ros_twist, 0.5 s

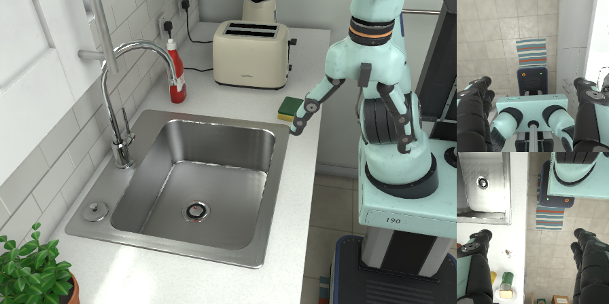R 302 -334 1265, 0 0 -100, 0 100 0, 152, tips 0 -92 177, 15 90 178, -15 90 178. L 449 -27 1276, 0 0 -100, 0 -100 0, 152, tips 0 92 177, 15 -91 178, -15 -91 178. Camera 877 -395 1711, -72 -20 -66, -23 97 -4

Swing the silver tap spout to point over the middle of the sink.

right_twist: {linear: {x: -0.121, y: -0.121, z: -0.017}, angular: {x: -0.15, y: -0.25, z: -0.30}}
right_gripper: {position: 0.128}
right_thumb: {thumb_x: 0.000, thumb_y: 0.032, thumb_z: 0.001}
right_index: {index_x: 0.000, index_y: -0.034, index_z: 0.001}
right_middle: {middle_x: 0.000, middle_y: -0.034, middle_z: 0.001}
left_twist: {linear: {x: 0.000, y: 0.000, z: 0.000}, angular: {x: 0.00, y: 0.00, z: 0.00}}
left_gripper: {position: 0.152}
left_thumb: {thumb_x: 0.000, thumb_y: 0.000, thumb_z: 0.000}
left_index: {index_x: 0.000, index_y: 0.000, index_z: 0.000}
left_middle: {middle_x: 0.000, middle_y: 0.000, middle_z: 0.000}
